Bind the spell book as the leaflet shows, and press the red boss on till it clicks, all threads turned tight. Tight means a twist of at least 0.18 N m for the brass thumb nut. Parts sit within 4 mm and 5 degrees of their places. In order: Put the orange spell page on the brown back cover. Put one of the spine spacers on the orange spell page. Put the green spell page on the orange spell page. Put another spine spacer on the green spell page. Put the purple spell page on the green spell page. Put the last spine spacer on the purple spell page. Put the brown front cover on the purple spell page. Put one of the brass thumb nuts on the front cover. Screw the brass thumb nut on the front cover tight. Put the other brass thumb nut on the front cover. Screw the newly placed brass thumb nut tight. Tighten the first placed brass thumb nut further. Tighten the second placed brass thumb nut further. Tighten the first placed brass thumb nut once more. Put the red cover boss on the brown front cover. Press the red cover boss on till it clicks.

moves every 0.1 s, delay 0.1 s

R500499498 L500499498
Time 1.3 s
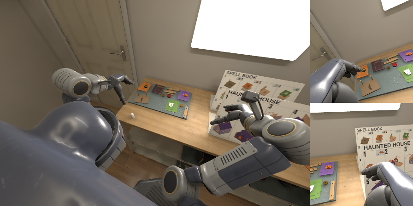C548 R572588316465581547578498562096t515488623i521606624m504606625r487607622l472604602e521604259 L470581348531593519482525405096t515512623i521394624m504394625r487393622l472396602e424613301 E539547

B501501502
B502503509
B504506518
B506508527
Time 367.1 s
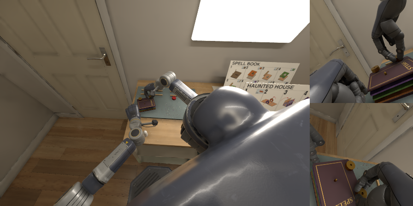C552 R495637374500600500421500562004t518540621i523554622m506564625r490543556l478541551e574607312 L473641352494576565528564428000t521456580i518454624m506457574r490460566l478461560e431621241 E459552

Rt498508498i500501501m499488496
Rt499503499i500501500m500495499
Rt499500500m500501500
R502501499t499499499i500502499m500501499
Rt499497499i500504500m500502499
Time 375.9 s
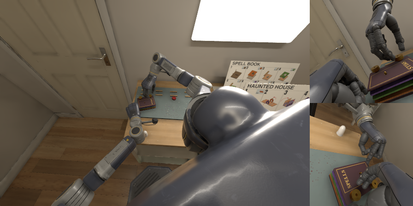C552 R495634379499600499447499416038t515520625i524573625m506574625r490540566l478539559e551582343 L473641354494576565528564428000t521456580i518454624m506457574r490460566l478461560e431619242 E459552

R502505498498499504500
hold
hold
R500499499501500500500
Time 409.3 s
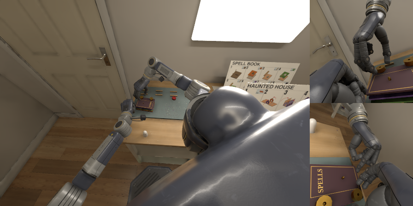C552 R480635376493600500421495438038t515521624i524574626m506573625r490540566l479539560e554589339 L468641360514579560521557421000t521456580i518454624m506457574r490460566l478461560e426619241 E459552

R499503499t500511500i500486499m500488500
R500506500m500488500
Rt500510500i500495500m500493500
R500501499t499500500i499502500m500500499
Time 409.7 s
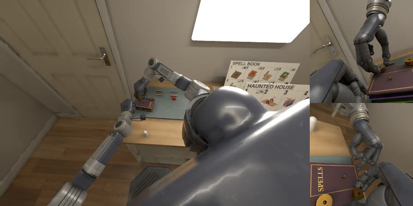C552 R480637376493600500421495438019t515529624i524563625m506564626r490540566l479539560e553589339 L468641360514579560521557421000t521456580i518454624m506457574r490460566l478461560e426619241 E459552

R500500498t501509497i498494498m500494497r500500499l500500499 L501499497
R500500497t502521492i498487496m499488495r500500497l500500497 L501499496
R499500496t503531487i498482494m499483493 L501500496
R499500495500502500500r500500497l501501497 L501500496
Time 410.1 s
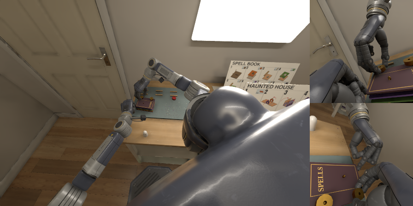C552 R480637376493600500421495439011t517534623i524559624m505561624r490540565l478539558e554590339 L468641360514579560521557421000t521456580i518454624m506457574r490460566l478461560e426619240 E459552

R499500496499509500500m500485493r500500497l501501498 L501499497
R500501497498519499500i496487495m501485493r500500497l501501498
R501504496498535499500t502523490i495484494m502484493r500500497l500500498
R500510497497547499500t504521491i494486495r500500497l500500498e532524470
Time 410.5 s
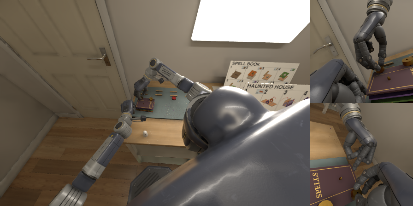C552 R480635376493600501410494457000t515546619i525556624m504559624r491540561l479540555e560594334 L468641359514579560521557421000t521456580i518453624m506457575r490460566l478461560e426619240 E459552

R501506499496551500500t502507497i498492497m500491496l500500498e529520470
R502506498496551500500t501502500i498494498m499494498r500501497l500501498
R503505498496550499500t501500501i499494498m499494499l500501498
R503505498496548499500t500495503i499497499m500496500
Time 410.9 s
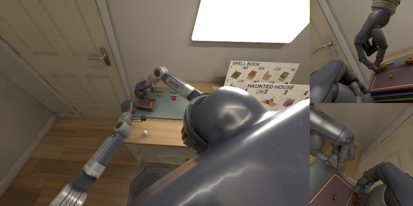C552 R479636375493600500405493530000t516551617i523554624m506556623r491540558l478541553e569602322 L469641359514579560521557421000t521456580i518454624m506457574r490460566l478461560e426619240 E459552

R503505499497537500500t500490504i500499500m500498500r499502500
R504505499499519499500t500489505i500500501m500498501l500500501
R504506499m500498500r499501501
R504506499499502499500r500500501
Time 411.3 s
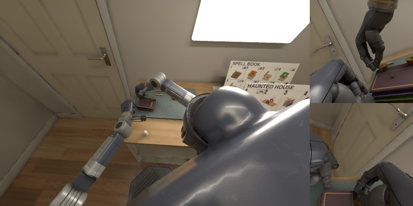C552 R479635375492600501425493566000t515548619i524555625m506557624r490542557l478541552e569606319 L469641359514579560521557421000t521456580i518454624m506457574r490460566l478461560e426619240 E459552

Rt500490504
Rt500488504i499500499m500499500
Rt500487505r500500501l501499501
Ri500501500m500500501r500500502l501499502
Rm500499500
Rt500490504i500498500m500498500 L501500500
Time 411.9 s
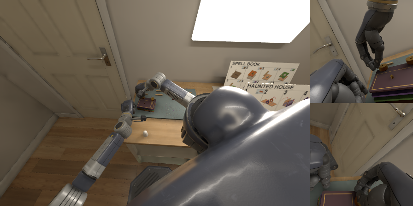C552 R479635375492600501426493567000t516548619i524557625m507557624r490542560l479540555e568606319 L469641359514579560521557421000t521456580i518454624m506457574r490460566l478461560e426619240 E459552

Rt500489504
Rt499488504i500499499r500500499l500500499
Rt499487504m500499500
Rt499487505i500501500r500499500l501500500
Rt499484505i500504501m500504501r500500502l500500502
Rt499477505i501512501m500511501r500500502l501498503
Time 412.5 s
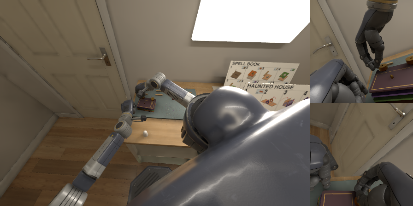C552 R479635375492600501426493567000t516547619i524558625m507558624r490541560l479540554e568606319 L469641360514579560521557421000t521456580i518454624m506457574r490460566l478461560e426619240 E459552

Rt499473505i500516500m500516501r500500502l501498503
Rt498471505i500514500m500514500r500500502l501498503
Rt497469505r500500502l500500502
Rt497468505r500500502
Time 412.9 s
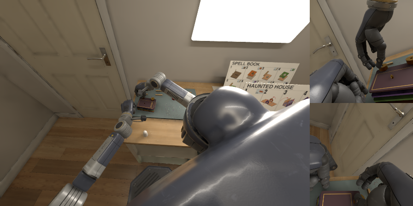C552 R479635375492600501426493567023t517536620i524574625m507574625r490541563l479538558e568606319 L469641360514579560521557421000t521456580i518454624m506457574r490460566l478461560e426619240 E459552

Rt497468504r500500502l500501501
Rt498469503
Rt499468502r500500502l500500501
Rt500469502r500499501
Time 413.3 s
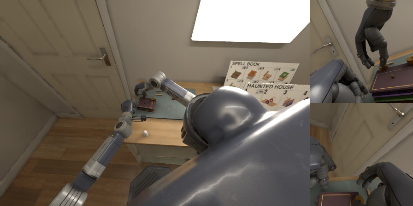C552 R480637374493600500426495567051t514508624i524575625m507575625r490541565l479539559e568606319 L469641359514579560521557421000t521456580i518454624m506457574r490460566l478461560e426619240 E459552

R501500499t501505500
R500497498t501515500
R500492498t501517500
R500488498
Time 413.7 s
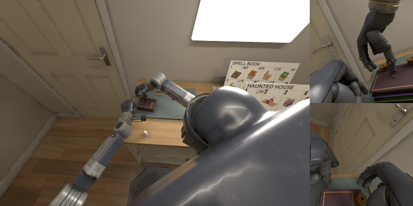C552 R480636374493600500426495567044t515515624i524575625m507575625r490540566l479539560e568606318 L469641359514579560521557421000t521456580i518454624m506457574r490460566l478461560e426619240 E459552

R500491499
R500496499
hold
hold
R500495499t500502500i500499500m500498500 L499499499
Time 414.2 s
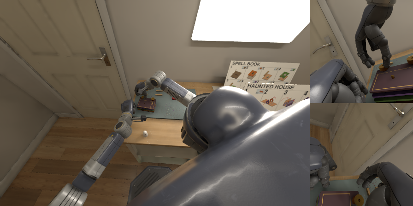C552 R480634374493600500426495567041t515519624i524575625m507575625r490540566l479539560e568605319 L469641359514579560521557421000t521456580i518454624m506457574r490460566l478461560e426619240 E459552

R501491499500497500500t500506499i499497499m499497499
R509493497501484500500t500501500i500499500m500499500 L502499501
R519498496502470499500t500507499i500496499m500496499l500500499 L505499504
R525500497503464500500t500498501i500501501m500501501l500501500 L505499505
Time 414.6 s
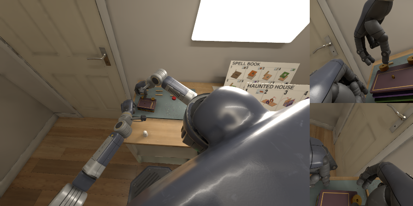C552 R483631374493600500416494554036t515522624i524573625m506573625r490540566l479539560e573602319 L469641360514579560521557421000t521456580i518454624m506457574r490460566l478461560e427619241 E459552

R525499497503463500500e511486503 L504500505e499495508
R523499496503463500500m500502501l500500501e505486508 L502500502
R522499496503462500500e499487511 L501500499
R523500496503462500500e496487514 L501499498
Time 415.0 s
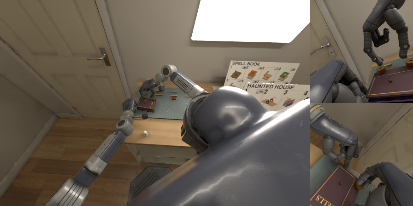C552 R493632372494600501400494501037t515521625i523574626m506573625r490540566l478539560e575596322 L470641362514579560521557421000t521456580i518454624m506457574r490460566l478461560e426617243 E459552

R522500496502465500500e494487515
R513503497501478500500
R504507498
R500508498
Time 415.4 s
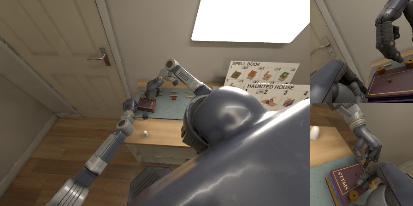C552 R500633371493600500408494461038t515521625i523574626m507573625r490540566l478539560e573594325 L471641362514579560521557421000t521456580i518454624m506457574r490460566l478461560e427618243 E459552

R500507499
hold
hold
hold
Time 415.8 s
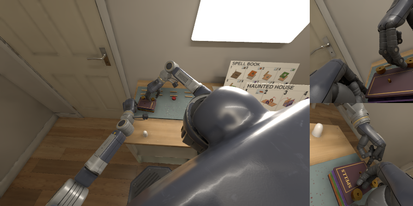C552 R501636371493600500408494461038t515521625i523574626m507573625r490540566l478539560e573595325 L471641362514579560521557421000t521456580i518454624m506457574r490460566l478461560e427618243 E459552

hold
hold
L499499498
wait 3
R500503498t500510500i500490500m500491500 L501499498
R500506498t500514500i500487500m500488500 L502499498
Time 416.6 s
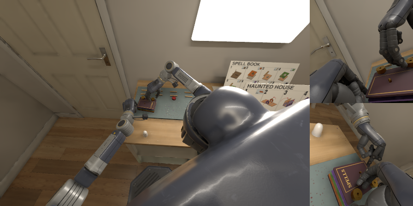C552 R501636371493600500408494461037t515521625i523573626m507573626r490540566l478539560e573595325 L471641362514579560521557421000t521456580i518454624m506457574r490460566l478461560e427618243 E459552

R500505499i500487500m500488500 L502499498
R500501499t500509497i500495498m500496498l501500499
Rt501513496i499492497m500494497r500500498l501500497 L501499499
Rt501514496i499492497m500493497r500500497
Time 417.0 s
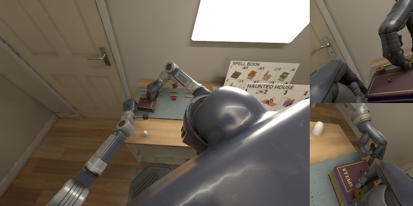C552 R501637371493600500408494461016t514532624i524563626m507563625r490540566l479539560e573595325 L471641361514579560521557421000t521456580i518453624m506457574r490460566l478461560e427618243 E459552

Rt502501500i500497500m500498500r500500501l500500501
R500500498500502500500t502505499i499498500m500499500r500500501l500500501
R500501498499514500500t503515495i497491497m500496498r500501499l500501499
R500501498498529500500t504524490i497486495m499492496r500500497l501501497e514512478
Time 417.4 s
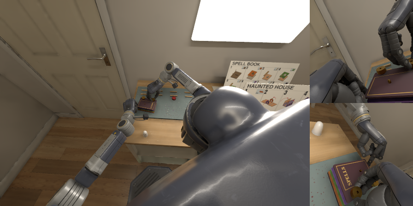C552 R501637371494600500407494465012t514534624i525563626m506559624r490540565l478539559e574597322 L471641361514579560521557421000t521456580i518453624m506457574r490460566l478461560e427618243 E459552

R500501497498542500500t503520491i497487495
R499501497497550500500t505518493i496486495m500493497r500500497l501501498
R498500497497552501500t507514495m501495498l500500498
R496499497497550501500t508509498i495484495m501499500r499500497l500500498e502519471
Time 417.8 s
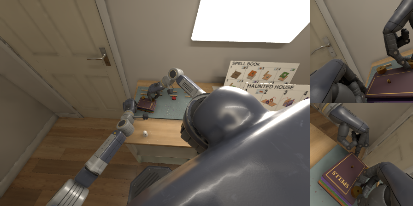C552 R501638371494600500404494528000t511542621i526564626m505552621r491540562l479540556e579605308 L470641362513579560521557421000t521456580i518453624m506456575r490460566l478461560e426618243 E459552

R496499497498533501500t505507498i497487495r499500497l500500498e499512484
R498498499500514501500t499486505i501505502m501507504r500500502l501499502e499505494
Rr500499506l500499505
hold
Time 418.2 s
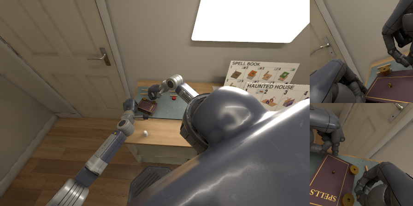C552 R501637371493600500423494563000t516543622i524556624m506555623r490540561l479540555e579608303 L471641362514579560521557421000t521456580i518454624m506457574r490460566l478461560e427618243 E459552

Rr500500504l500500503
hold
Rt500494500i500505500m500505500r500501501
Rt500486500i500514500m500514500
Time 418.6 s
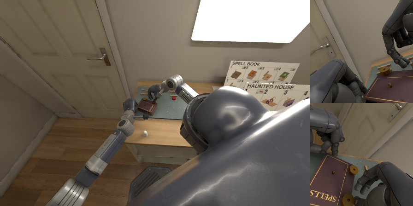C552 R500637371493600500423494563010t515534624i524559625m507559625r490540566l479539559e579608303 L471641362514579560521557421000t521456580i518454624m506457574r490460566l478461560e427618243 E459552

Rt500485500i500514500m500514500
Rt500486500
Rt501490500
Rt501493500
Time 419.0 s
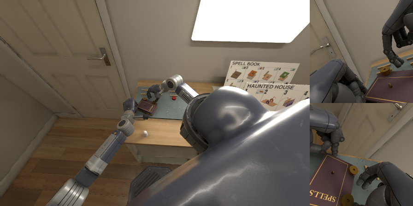C552 R500637371493600500423494563039t514519624i524573625m507574625r490540566l479539559e579608303 L471641361514579560521557421000t521456580i518454624m506457574r490460566l478461560e427618243 E459552

Rt500499500
R500498499t500503500
R500496499
R500491499t500503500
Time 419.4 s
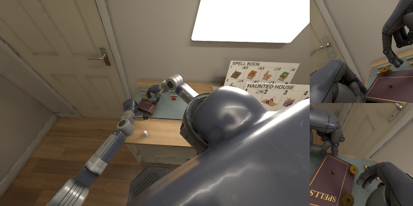C552 R501637371493600500423494563042t515517624i524574625m507574625r490540566l479539559e579607304 L471641362514579560521557421000t521456580i518454624m506457574r490460566l478461560e427618243 E459552

R500488498
R500492498
hold
hold
